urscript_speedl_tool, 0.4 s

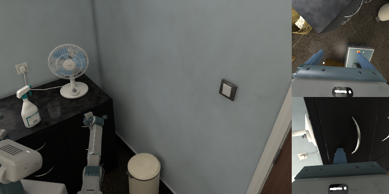R -412 1188 1348, -53 48 70, 29 88 -38, 0. L -779 1052 957, 0 100 0, 99 0 -12, 110. Camera 1369, 0 59 80, 100 -1 0

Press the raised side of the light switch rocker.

speedl(in_tool([0.109, -0.028, -0.211, 0.04, 0.20, 0.10]), a=5) # right
rq_move(254) # right
speedl(in_tool([-0.002, 0.006, -0.002, 0.00, 0.00, 0.00]), a=5) # left
rq_move(0) # left
